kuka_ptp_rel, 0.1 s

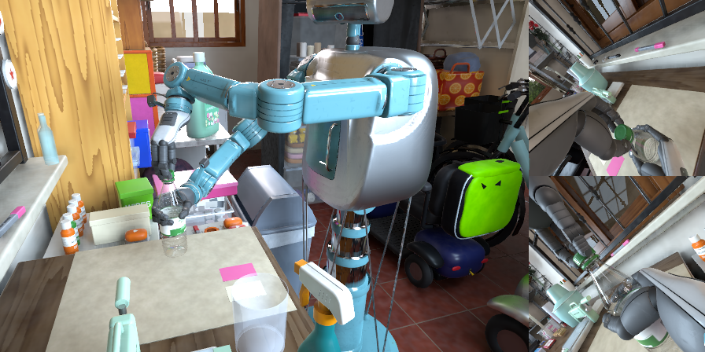R joints 56 0 -75 46 20 16 118, 580 164 117, -5 100 -8, 100 5 1, 17, tips 18 28 121, 21 65 122, 5 54 123. L joints 92 9 -81 68 49 -115 113, 581 129 222, 1 1 -100, -42 -91 -1, 24, tips 14 -26 124, 22 -66 125, 4 -65 124. Torso joints 362. Camera 603 959 522, -28 -89 -36, -95 30 0

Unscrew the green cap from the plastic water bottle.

R: PTP_REL {A1 0.03, A2 0.02, A3 0.01, A4 0.09, A5 0.01, A6 -0.08, A7 0.00}
R: GRIP(1.8)
L: PTP_REL {A1 0.74, A2 0.10, A3 -1.19, A4 0.00, A5 1.28, A6 0.57, A7 0.48}
L: GRIP(27.6)
L: SET_thumb({thumb_x 0.0, thumb_y 1.7, thumb_z 0.1})
L: SET_index({index_x 0.0, index_y -1.0, index_z 0.0})
L: SET_middle({middle_x 0.0, middle_y -2.0, middle_z -0.2})
